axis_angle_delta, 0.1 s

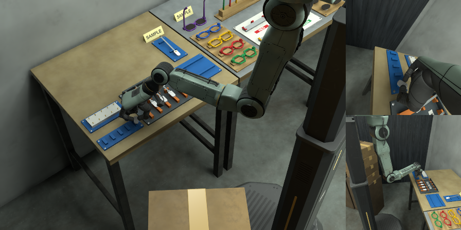R 556 177 22, 0 0 -100, 79 62 0, 4, tips 22 40 128, 24 72 130, 8 53 77, -13 50 68. Base. Camera -288 944 1324, 43 -50 -75, -80 -60 -5

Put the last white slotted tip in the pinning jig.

position: -0.1 -0.7 1.0; rotation: 0.00 0.00 1.00 3.5; gripper: 0.0; thumb: 0.0 0.5 -0.2; index: 0.0 -0.5 -0.2; middle: 0.0 0.1 -0.1; ring: -0.1 0.2 -0.1
